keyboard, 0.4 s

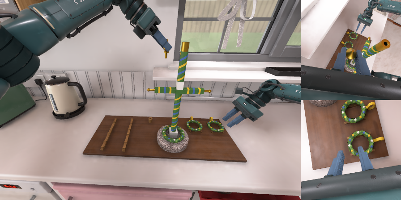R 372 376 428, -53 85 4, 5 -1 100, 34. L 55 49 445, 70 70 14, 20 0 -98, 22. Base. Head 0 31. Camera 462, 0 51 86, 100 0 0

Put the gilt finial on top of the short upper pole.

L> d39 r73 s46 j1 x22
